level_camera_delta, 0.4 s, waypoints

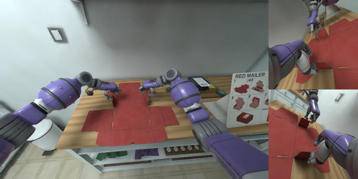R 77 424 449, -15 99 7, -92 -17 35, 15, tips 17 24 104, 18 65 106, 6 43 70, -10 40 63. L -130 424 433, 15 98 9, -86 17 -48, 15, tips 16 -25 104, 18 -66 106, 6 -44 70, -10 -40 63. Base. Head -4 40. Camera 489, 0 64 77, 100 0 0

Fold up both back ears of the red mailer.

R444544497500500500501t500501502i499503502m500500504r500500504 L556544505500500500501t501500502i499497502m500500504r500500503 B500500500
